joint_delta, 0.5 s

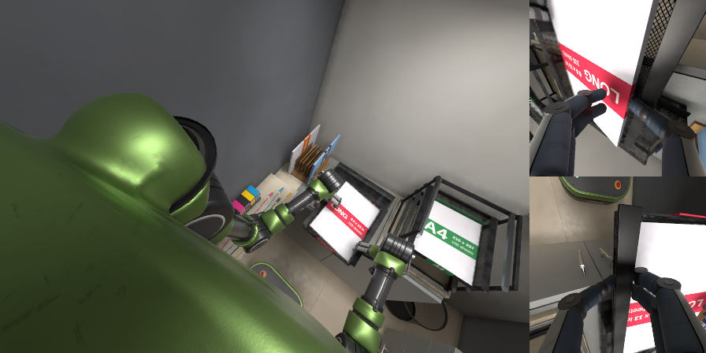R joints -7 0 100 -17 -95 -90, 483 -145 109, 5 41 -91, -13 91 40, 0, tips 0 -7 143, 12 10 143, -12 7 145. L joints -14 9 95 -14 -94 -67, 571 71 153, 30 -47 -83, -2 86 -50, 31, tips 0 24 144, 12 -24 147, -12 -23 147. Torso joints 750. Base. Camera 84 48 943, 39 38 -84, 70 -72 0

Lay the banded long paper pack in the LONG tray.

R502500502502499498500t500518491i500481489m500480488 L553494491510594393469t500479492i500519494m500519493 B500500500
